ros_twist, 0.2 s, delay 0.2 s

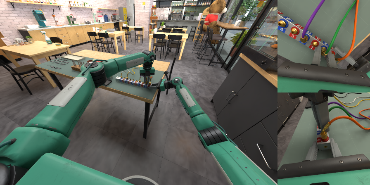R 768 89 20, 12 92 -38, 99 -13 0, 35. L 779 130 50, 0 -1 -100, 31 -95 1, 15. Camera 140 23 474, 74 20 -64, 26 -97 0

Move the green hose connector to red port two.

right_twist: {linear: {x: 0.000, y: 0.000, z: 0.000}, angular: {x: 0.00, y: 0.00, z: 0.00}}
right_gripper: {position: 0.024}
left_twist: {linear: {x: -0.006, y: 0.003, z: 0.002}, angular: {x: -0.01, y: 0.00, z: 0.18}}
left_gripper: {position: 0.008}
